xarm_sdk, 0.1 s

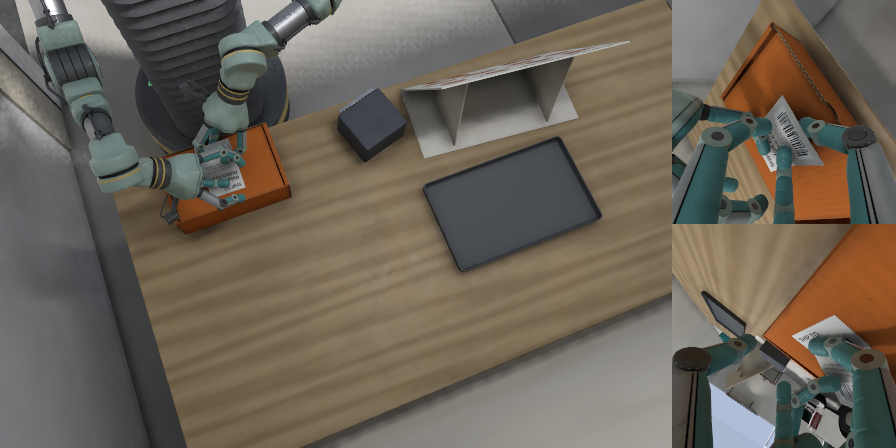R 652 -13 922, 14 75 -65, -98 0 -21, 63, tips 0 -41 147, 31 20 146, -35 20 147. L 573 -30 916, 29 -49 -82, -92 9 -38, 31, tips 0 25 146, 20 -12 146, -20 -11 147. Base. Camera 1071 27 1956, -24 12 -96, 36 93 2
right.set_servo_cartesian([651.7, -13.2, 921.7, -162.0, 47.0, -76.4])
right.set_gripper_position(376)
right.move_thumb(0.0, -40.9, 146.6)
right.move_index(30.8, 19.9, 146.2)
right.move_middle(-35.3, 20.2, 146.6)
left.set_servo_cartesian([573.5, -30.0, 915.6, -155.3, -25.4, -106.5])
left.set_gripper_position(187)
left.move_thumb(0.0, 25.1, 145.8)
left.move_index(19.8, -11.7, 146.2)
left.move_middle(-20.0, -11.1, 146.8)
base.move(0.0, 0.0, 0.0)

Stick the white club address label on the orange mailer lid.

right.set_servo_cartesian([650.7, -11.9, 914.2, -161.7, 47.5, -76.1])
right.set_gripper_position(445)
right.move_index(49.8, 21.9, 147.2)
right.move_middle(-35.4, 20.2, 146.6)
left.set_servo_cartesian([570.7, -30.2, 916.0, -164.6, -27.5, -102.3])
left.set_gripper_position(185)
left.move_thumb(0.0, 24.0, 146.8)
left.move_index(20.0, -11.6, 146.2)
left.move_middle(-20.3, -11.8, 146.9)
base.move(-0.2, 0.0, 0.0)
